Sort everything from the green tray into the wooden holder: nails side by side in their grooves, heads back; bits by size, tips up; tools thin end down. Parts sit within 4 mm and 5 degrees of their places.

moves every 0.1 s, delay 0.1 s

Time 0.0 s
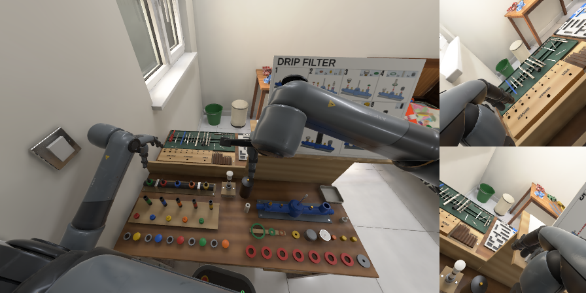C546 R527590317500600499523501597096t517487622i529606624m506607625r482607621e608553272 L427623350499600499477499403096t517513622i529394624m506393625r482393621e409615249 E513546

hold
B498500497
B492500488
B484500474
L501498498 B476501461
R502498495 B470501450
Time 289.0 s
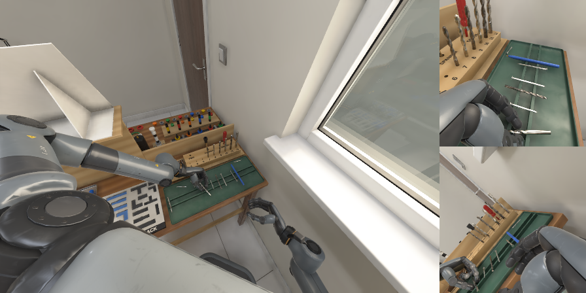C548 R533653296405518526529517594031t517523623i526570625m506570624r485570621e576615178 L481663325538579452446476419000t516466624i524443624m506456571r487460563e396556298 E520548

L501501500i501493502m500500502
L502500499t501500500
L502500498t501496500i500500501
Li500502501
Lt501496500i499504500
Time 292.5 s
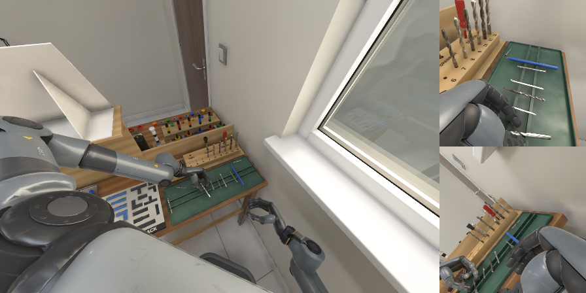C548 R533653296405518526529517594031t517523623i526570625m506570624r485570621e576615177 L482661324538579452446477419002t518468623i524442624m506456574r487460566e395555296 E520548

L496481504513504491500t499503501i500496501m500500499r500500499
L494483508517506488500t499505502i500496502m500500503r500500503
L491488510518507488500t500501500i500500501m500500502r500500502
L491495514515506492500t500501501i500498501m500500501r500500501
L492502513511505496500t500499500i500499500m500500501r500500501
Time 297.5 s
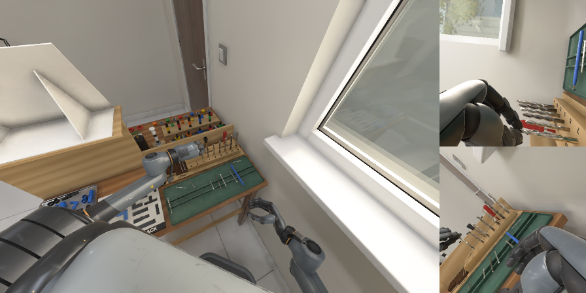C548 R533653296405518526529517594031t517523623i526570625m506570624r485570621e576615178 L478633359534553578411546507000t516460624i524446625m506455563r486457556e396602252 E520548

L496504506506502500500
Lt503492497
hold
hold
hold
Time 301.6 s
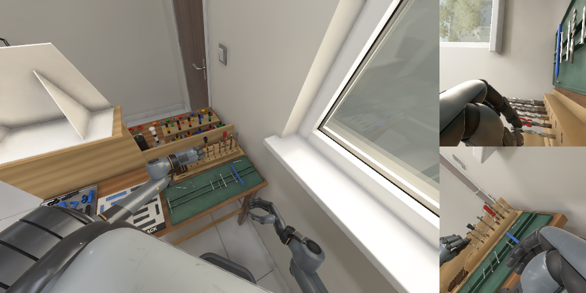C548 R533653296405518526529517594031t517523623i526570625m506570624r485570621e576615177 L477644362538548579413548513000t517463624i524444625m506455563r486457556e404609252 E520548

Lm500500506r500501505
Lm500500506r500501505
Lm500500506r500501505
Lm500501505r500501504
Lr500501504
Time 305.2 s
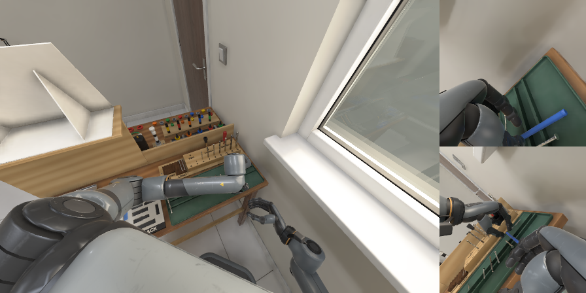C548 R533653296405518526529517594031t517523623i526570625m506570624r485570621e577615177 L522656343472593523423492437003t517468623i525439625m506456575r487460567e431608293 E520548

L500513500
L500510499
L500506499
hold
Lt500498501i500504500
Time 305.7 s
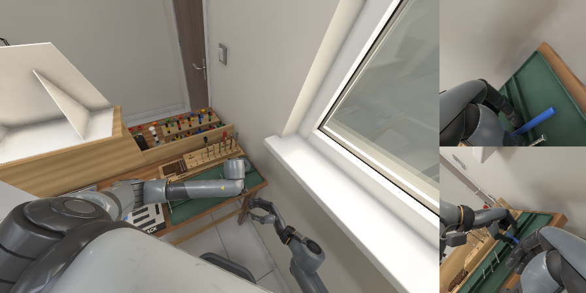C548 R533653296405518526529517594031t517523623i526570625m506570624r485570621e577615177 L523662343472593523423492437003t517468623i525439625m506456575r487460567e431609292 E520548

L500500500502496500500t500496501i499506500
L500500500503492499500t500495500i499506500e504503497
L500500500504491498500t500494500i499507500
L500500500504492498500t500497499i500503499
L500500499502495499500t501493498i499507497m500500499r500500498
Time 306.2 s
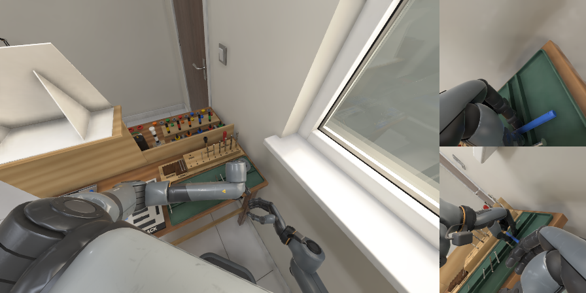C548 R533653296405518526529517594031t517523623i526570625m506570624r485570621e576615177 L523662343471593524429496430000t516465624i524444626m506456575r487460567e433610291 E520548

L500500500t502491497i500509496m500500497r500500497
hold
Lt502491497i499509497m500500497r500500497
Lm500500497r500500497
Lm500500497r500500497
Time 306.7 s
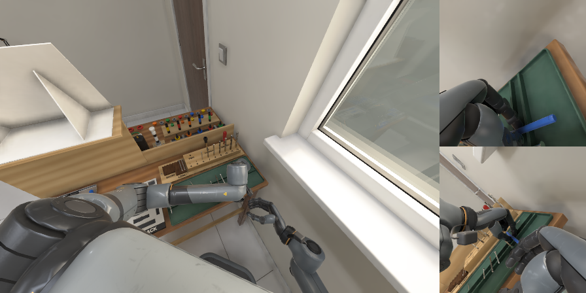C548 R533653296405518526529517594031t517523623i526570625m506570624r485570621e576615177 L523662342471592524432498426000t516464624i524445625m506456572r487460564e434611290 E520548

L499499500
L497495499m500500497r500500497
L494490499499498499500
L487484501496492496500
L480479503492486493500m500500497r500499498
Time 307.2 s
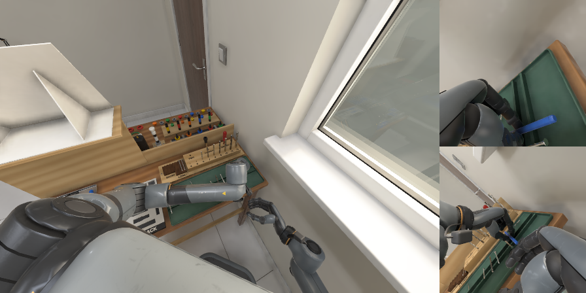C548 R533653296405517526529517594031t517523623i526570625m506570624r485570621e576615177 L521659342471593524433498426000t516463623i524446625m506456567r487460559e432611290 E520548

L472476506489481489500
L466476508488478486500
L464477510489478483500t503491498m500499498r500499499e476499484
L463479511489478481500e475499481
L463482511490478480500e477500476
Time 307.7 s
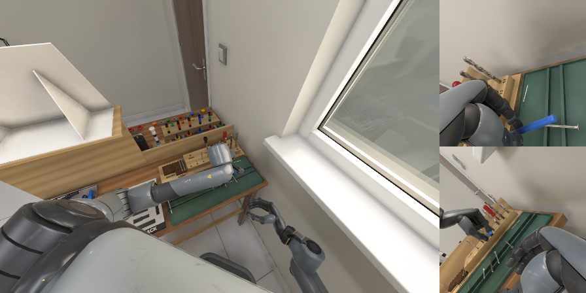C548 R533653296405517526529517594031t517523623i526570625m506570624r485570621e576615177 L507647345490599498462494408000t516463624i524446625m506456564r487458557e422611283 E520548

L463484511491479480500
L464485512492480479500
L464487512493480477500
L464490511494480477500
L464491511495480477500
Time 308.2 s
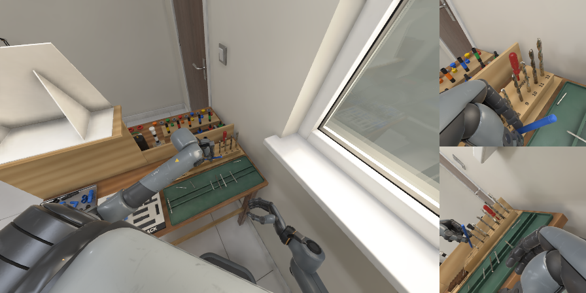C548 R533653296405518526529517594031t517523623i526570625m506570624r485570621e576615177 L488638351534593486497486401000t516463624i524445625m506455563r487458557e412612268 E520548

L465493512496480476500
L466496512497479476500
L467499512498478476500
L468502513499478476500
L471505513500479478500
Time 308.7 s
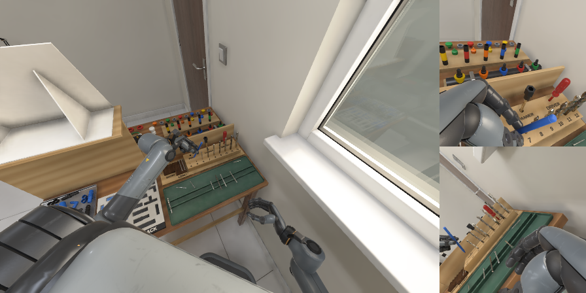C548 R533653296405518526529517594031t517523623i526570625m506570624r485570621e577615177 L471634358575566502526473407000t516463624i524445625m506455563r487458557e413616250 E520548

L476507513501479481500
L483508513502482484500
L490508511502486488500
L495507509502491493500
L499505507
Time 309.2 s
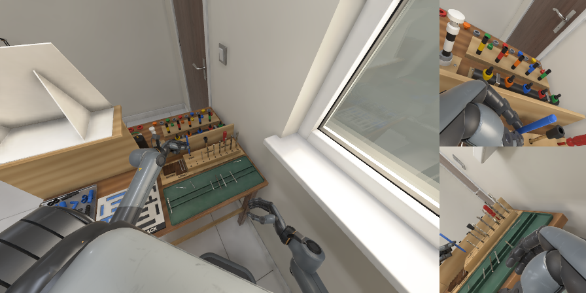C548 R533653296405518526529517594031t517523623i526570625m506570624r485570621e576615177 L459637366587538532546462419000t516463624i524445625m506455563r487458557e425621241 E520548

L500502504
L500500501500499500500
L500500500
hold
hold
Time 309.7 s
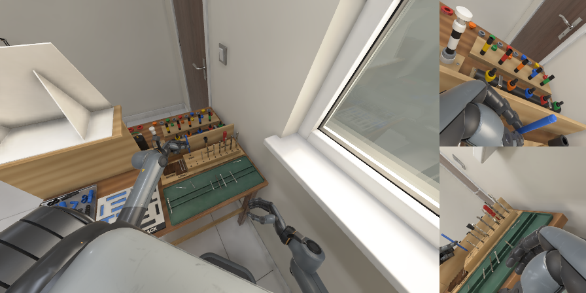C548 R533653296405518526529517594031t517523623i526570625m506570624r485570621e577615177 L459638368586535536548462421000t516463624i524445625m506455563r487458557e427622241 E520548

hold
L500501500
hold
L500502500
L500503500
L500503500
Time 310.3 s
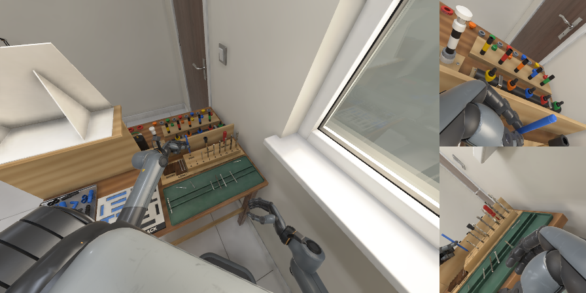C548 R533653296405518526529517594031t517523623i526570625m506570624r485570621e576615177 L459638368586535536548462421000t516463624i524445625m506455563r487458557e427622241 E520548

L499503499
L499503499501500501500
L500503500
L500503500
L500502500
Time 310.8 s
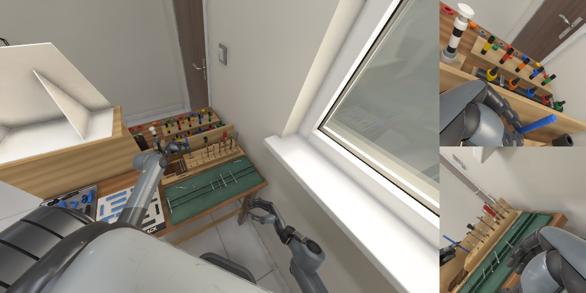C548 R533653296405518526529517594031t517523623i526570625m506570624r485570621e576615177 L459640368586536536548463421000t516463624i524445625m506455563r487458557e427622241 E520548

L500502500
L500502500
L500502500
L500502500
L500503500
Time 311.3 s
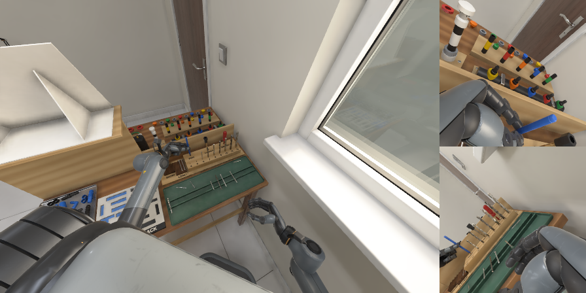C548 R533653296405518526529517594031t517523623i526570625m506570624r485570621e576615177 L458641368586536536548463421000t516463624i524445625m506455563r487458557e428622241 E520548

L500503500
L500503500
L500504500
L500504500t504491497i499510496r500499499
L501504500
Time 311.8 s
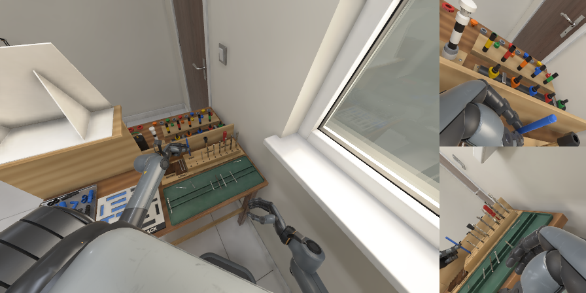C548 R533653296405518526529517594031t517523623i526570625m506570624r485570621e576615177 L458643368586536536548463421000t516463624i524445625m506455563r487458557e428622241 E520548

L501504500501500500500
L501504501
L500505501501500499500
L500505501501500499500
L500504500
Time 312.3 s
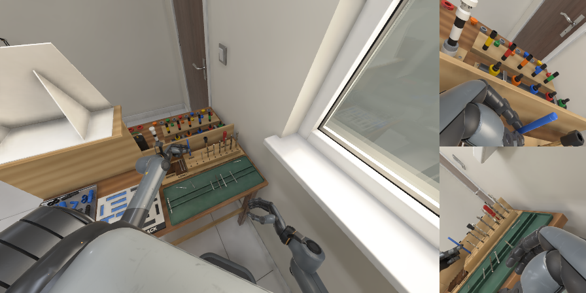C548 R533653296405518526529517594031t517523623i526570625m506570624r485570621e576615177 L459646368586535536548464420000t517464624i524446625m506455563r486457556e428622241 E520548

L501503500501500500500
L501503500
L500503500
L500503500
L500502500
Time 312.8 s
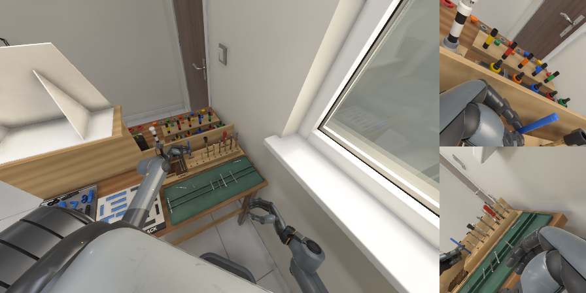C548 R533653296405518526529517594031t517523623i526570625m506570624r485570621e576615177 L459648368587534537548465420000t517464624i524446625m506455563r486457556e428622240 E520548

L500502500
hold
L500500500
hold
hold
hold
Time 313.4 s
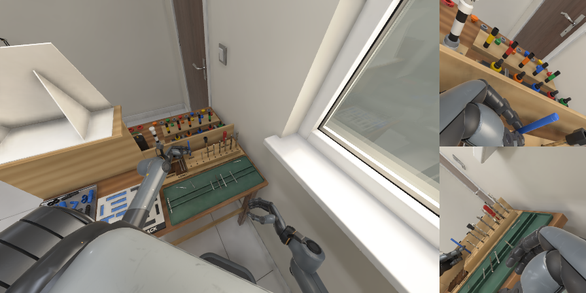C548 R533653296405518526529517594031t517523623i526570625m506570624r485570621e576615177 L459648368587534537548465420000t517464624i524446625m506455563r486457556e428622240 E520548

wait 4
L500499500
hold
Lt501490497
hold
hold
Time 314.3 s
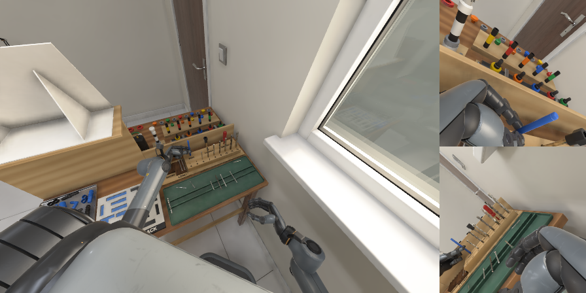C548 R533653296405518526529517594031t517523623i526570625m506570624r485570621e576615177 L459648368587534537548465420000t517464624i524446625m506455563r486457556e428622240 E520548

hold
hold
L499500500
hold
L499500501
L499500501
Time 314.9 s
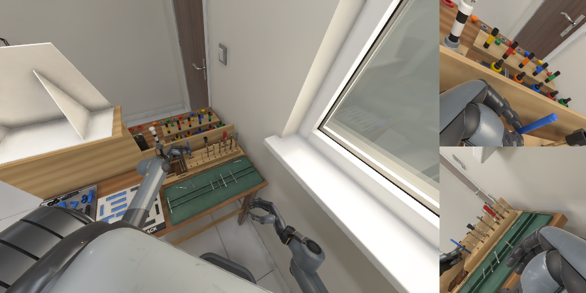C548 R533653296405518526529517594031t517523623i526570625m506570624r485570621e576615177 L459648368587534537548465420000t516464624i524446625m506455563r486457556e428622240 E520548

Lt503491498
Lt502493498i499507497
Lt501497499i500502499
Lt499500500i500499500
Lt500501500i500499500
